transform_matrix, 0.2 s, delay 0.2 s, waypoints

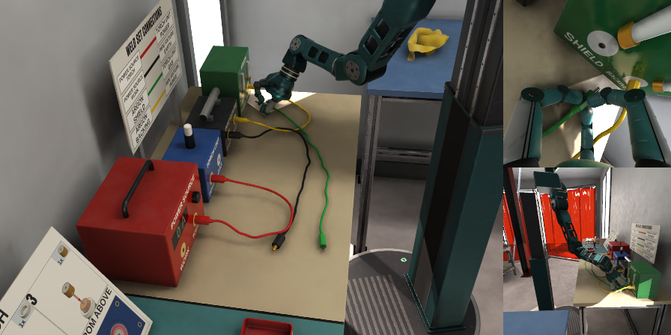R 406 -395 9, 48 -41 -77, -26 -91 32, 13, tips 0 -17 136, 8 5 133, -16 9 136. Base. Camera 543 1099 943, -5 -78 -62, -99 10 -5
matrix: 0.838 -0.261 0.479 0.406 -0.046 -0.909 -0.414 -0.395 0.544 0.325 -0.774 0.009; gripper: 0.013; thumb: 0.000 -0.017 0.136; index: 0.008 0.005 0.133; middle: -0.016 0.009 0.136
base: 0.000 0.000 0.000

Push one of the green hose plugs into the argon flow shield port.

matrix: 0.837 -0.260 0.482 0.406 -0.049 -0.912 -0.408 -0.394 0.545 0.318 -0.776 0.017; gripper: 0.000; thumb: 0.000 -0.008 0.131; index: 0.002 0.001 0.129; middle: -0.005 0.003 0.129
